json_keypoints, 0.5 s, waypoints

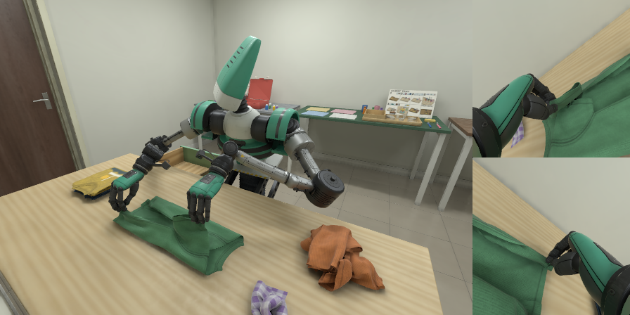R 611 -172 831, 30 -1 -95, 95 -1 30, 0, tips 9 53 118, 18 47 122, 2 60 126, -13 51 122, -28 52 109. L 564 124 880, 29 0 -96, -96 1 -29, 0, tips 14 -38 125, 20 -51 126, 4 -50 126, -13 -47 122, -28 -49 109. Base. Camera 945 503 1286, -78 -49 -38, -53 85 -1
{"right": {"points": [574.4, -170.6, 944.9, 601.2, -171.4, 827.5, 620.2, -171.7, 833.6], "thumb": [9.1, 53.4, 118.3], "index": [18.1, 47.3, 121.9], "middle": [2.5, 59.7, 126.4], "ring": [-13.0, 51.0, 121.9], "little": [-28.0, 52.5, 109.2]}, "left": {"points": [529.8, 124.2, 995.4, 554.7, 123.9, 877.6, 573.9, 123.7, 883.3], "thumb": [14.3, -37.9, 124.5], "index": [20.4, -51.2, 125.8], "middle": [4.2, -50.0, 126.2], "ring": [-12.8, -46.8, 121.8], "little": [-27.6, -48.7, 109.5]}, "base": [0.0, 0.0, 0.000]}

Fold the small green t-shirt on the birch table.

{"right": {"points": [556.3, -170.7, 933.3, 591.5, -171.1, 818.2, 610.1, -171.5, 825.6], "thumb": [19.5, 72.8, 106.8], "index": [19.2, 37.1, 116.7], "middle": [4.7, 46.0, 119.9], "ring": [-13.0, 51.4, 121.8], "little": [-28.0, 52.4, 109.2]}, "left": {"points": [480.5, 123.8, 958.6, 514.7, 123.7, 843.1, 533.3, 123.5, 850.4], "thumb": [16.6, -53.5, 118.9], "index": [19.8, -42.6, 122.5], "middle": [4.5, -44.6, 123.4], "ring": [-12.8, -47.4, 121.7], "little": [-27.5, -48.7, 109.5]}, "base": [0.2, 0.0, 0.000]}
